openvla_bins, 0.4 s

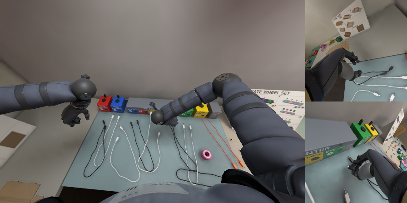R 108 150 700, -3 60 80, 89 -34 29, 5, tips 14 35 124, 24 55 126, 6 55 125, -10 43 56, -22 42 51. L -343 87 497, -1 60 80, 96 -22 18, 24, tips 15 -27 124, 23 -66 125, 6 -67 125, -10 -40 66, -21 -39 60. Base. Head -7 50. Camera 680, 0 -64 -77

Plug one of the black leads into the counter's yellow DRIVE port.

108 115 102 133 158 167 0 128 128 128 128 128 128 128 128 128 128 128 128 128 128 128 128 128 128 128 128 128 65 128 128 128 128 128 128 128 128 128 128 128 128 128 128 128 128 128 128 128 128
